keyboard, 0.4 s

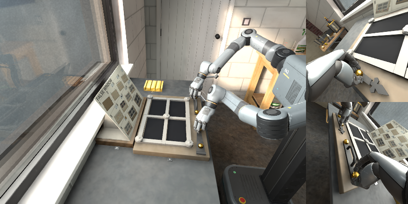R 299 690 1059, -1 100 -1, -75 -1 -66, 20, tips 17 28 124, 25 66 124, 6 65 125, -13 40 66. L 254 691 734, -1 100 0, 63 0 78, 20, tips 17 -27 124, 25 -64 125, 6 -64 124, -13 -40 66. Base. Camera 718, -1 57 82, 100 1 0

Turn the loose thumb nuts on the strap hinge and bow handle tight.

R> f1 e11 x19 thumb 2 22 -8 index -1 -9 -3 middle 0 -10 -5 ring 0 0 -3 L> d1 e12 x19 thumb 3 -28 -12 index 0 13 -5 middle 0 12 -6 ring 0 0 -3
